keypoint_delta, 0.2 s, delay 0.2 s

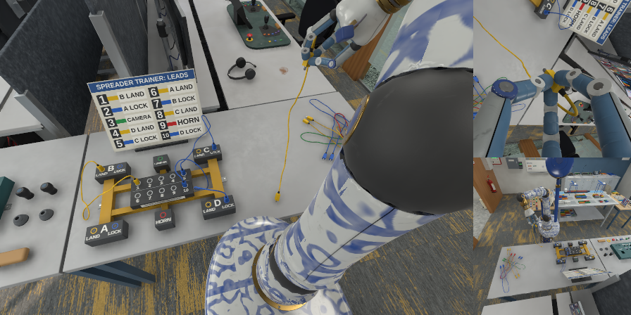R 167 256 455, -46 83 32, -27 -47 84, 6, tips 0 -8 145, 12 5 146, -11 4 147. Base. Camera 1583, 0 81 58, 100 0 0

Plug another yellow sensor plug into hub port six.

R493445492517495531513496516t500501499i480496489m521497488 B500500500
